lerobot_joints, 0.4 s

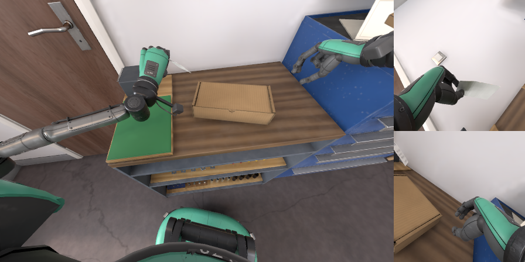R joints 85 68 -66 104 85 -42 9, 622 -217 917, 21 26 -94, 85 42 31, 26, tips 15 26 125, 23 68 126, 6 68 126, -10 40 66, -21 39 60. L joints 52 67 -58 126 136 55 -94, 612 224 944, 91 17 -37, -40 25 -88, 0, tips 15 -43 123, 16 -56 125, 6 -44 66, -10 -42 59, -21 -41 53. Torso joints 152. Base. Head 12 42. Camera 185 17 1178, 54 15 -83, 20 -98 -5
{"right_j1.pos": 85.0, "right_j2.pos": 68.1, "right_j3.pos": -66.0, "right_j4.pos": 103.7, "right_j5.pos": 84.6, "right_j6.pos": -41.7, "right_j7.pos": 9.3, "right_grip.pos": 28, "right_thumb_x.pos": 14.9, "right_thumb_y.pos": 26.2, "right_thumb_z.pos": 124.7, "right_index_x.pos": 23.5, "right_index_y.pos": 67.8, "right_index_z.pos": 125.9, "right_middle_x.pos": 6.4, "right_middle_y.pos": 67.5, "right_middle_z.pos": 125.5, "right_ring_x.pos": -10.1, "right_ring_y.pos": 40.1, "right_ring_z.pos": 66.3, "right_little_x.pos": -21.4, "right_little_y.pos": 38.9, "right_little_z.pos": 59.8, "left_j1.pos": 51.8, "left_j2.pos": 67.0, "left_j3.pos": -57.8, "left_j4.pos": 125.7, "left_j5.pos": 135.8, "left_j6.pos": 54.9, "left_j7.pos": -93.8, "left_grip.pos": 0, "left_thumb_x.pos": 15.3, "left_thumb_y.pos": -43.1, "left_thumb_z.pos": 122.8, "left_index_x.pos": 16.2, "left_index_y.pos": -55.7, "left_index_z.pos": 124.7, "left_middle_x.pos": 6.4, "left_middle_y.pos": -44.0, "left_middle_z.pos": 65.9, "left_ring_x.pos": -10.3, "left_ring_y.pos": -41.7, "left_ring_z.pos": 58.7, "left_little_x.pos": -21.4, "left_little_y.pos": -41.1, "left_little_z.pos": 53.1, "t1.pos": 152.3, "forward.pos": 0.0, "left.pos": 0.0, "turn_left.pos": 0.0, "pan.pos": 12.0, "tilt.pos": 42.0}

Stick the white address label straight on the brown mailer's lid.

{"right_j1.pos": 85.1, "right_j2.pos": 58.3, "right_j3.pos": -63.5, "right_j4.pos": 93.8, "right_j5.pos": 98.1, "right_j6.pos": -46.6, "right_j7.pos": -11.1, "right_grip.pos": 27, "right_thumb_x.pos": 15.1, "right_thumb_y.pos": 26.3, "right_thumb_z.pos": 124.7, "right_index_x.pos": 23.5, "right_index_y.pos": 67.8, "right_index_z.pos": 125.9, "right_middle_x.pos": 6.3, "right_middle_y.pos": 67.4, "right_middle_z.pos": 125.8, "right_ring_x.pos": -10.1, "right_ring_y.pos": 40.1, "right_ring_z.pos": 66.3, "right_little_x.pos": -21.3, "right_little_y.pos": 38.9, "right_little_z.pos": 59.2, "left_j1.pos": 54.3, "left_j2.pos": 40.4, "left_j3.pos": -63.6, "left_j4.pos": 122.3, "left_j5.pos": 132.2, "left_j6.pos": 79.2, "left_j7.pos": -116.5, "left_grip.pos": 1, "left_thumb_x.pos": 15.3, "left_thumb_y.pos": -45.2, "left_thumb_z.pos": 122.3, "left_index_x.pos": 16.2, "left_index_y.pos": -54.6, "left_index_z.pos": 124.6, "left_middle_x.pos": 6.7, "left_middle_y.pos": -44.1, "left_middle_z.pos": 67.1, "left_ring_x.pos": -10.2, "left_ring_y.pos": -41.9, "left_ring_z.pos": 58.5, "left_little_x.pos": -20.8, "left_little_y.pos": -41.1, "left_little_z.pos": 53.2, "t1.pos": 152.7, "forward.pos": 0.0, "left.pos": 0.2, "turn_left.pos": 0.0, "pan.pos": 11.9, "tilt.pos": 42.0}
